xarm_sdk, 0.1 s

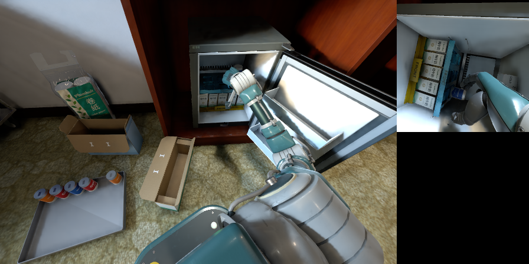R 558 -544 411, 20 -80 -57, 97 24 1, 65, tips 15 7 125, 24 87 126, 6 87 125, -10 41 66, -22 39 60. Base. Head -32 52. Camera 115 -43 830, 52 -32 -79, -53 -85 0
arm.set_servo_cartesian([558.1, -544.1, 410.7, 178.7, 55.2, 102.8])
arm.set_gripper_position(573)
arm.move_thumb(15.2, 6.9, 124.7)
arm.move_index(24.2, 86.7, 125.7)
arm.move_middle(6.4, 86.5, 125.0)
arm.move_ring(-10.1, 40.7, 65.6)
arm.move_little(-21.7, 39.1, 59.7)
base.move(0.0, 0.0, 0.0)
head.move(-32.0, 51.9)

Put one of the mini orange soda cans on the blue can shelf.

arm.set_servo_cartesian([517.3, -501.4, 415.0, 179.4, 56.3, 104.2])
arm.set_gripper_position(577)
arm.move_thumb(15.4, 7.5, 124.7)
arm.move_index(24.2, 87.4, 125.7)
arm.move_middle(6.3, 86.8, 125.1)
arm.move_ring(-10.1, 41.0, 65.4)
arm.move_little(-21.5, 39.2, 59.8)
base.move(0.1, 0.1, 0.0)
head.move(-31.9, 51.9)
